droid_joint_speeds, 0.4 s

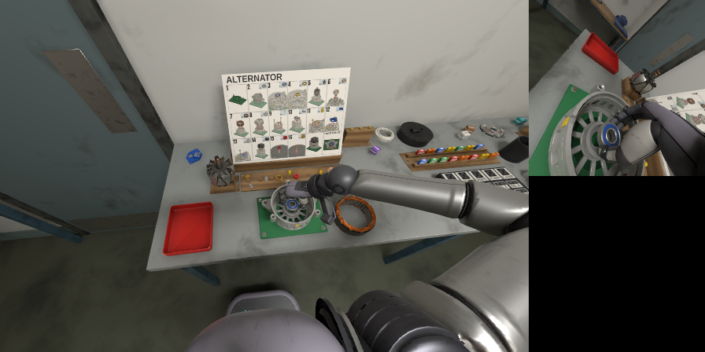R joints 119 72 43 129 -90 -32 -10, 392 -123 76, 1 0 -100, 49 87 0, 33, tips 13 16 104, 20 61 106, 5 62 106, -8 37 47. Torso joints 814. Base. Head -6 54. Camera 123 -9 616, 58 -6 -81, -10 -100 0

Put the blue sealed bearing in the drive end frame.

[-0.02, 0.00, -0.02, 0.00, -0.04, 0.04, 0.01, 0.77, 0.000, 0.000, 0.000, 0.000, 0.000, 0.000, 0.000, 0.000, 0.000, 0.000, 0.000, 0.000, 0.000, 0.000, 0.000, 0.000, 0.00, 0.00]
